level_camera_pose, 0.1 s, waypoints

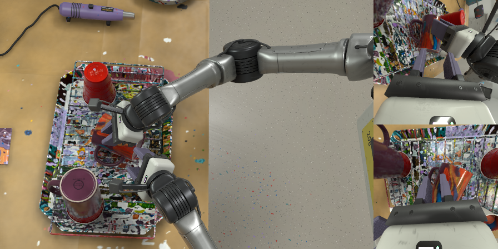R -97 1135 533, -57 82 -7, -13 0 99, 20. L -21 1087 447, -46 53 71, 28 -67 69, 40. Camera 1275, 7 89 45, 100 -8 0
R476784383443582493487500599020 L495772362454553571528433569040

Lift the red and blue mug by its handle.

R476784383443582492486500599021 L495772362454553571530434569040
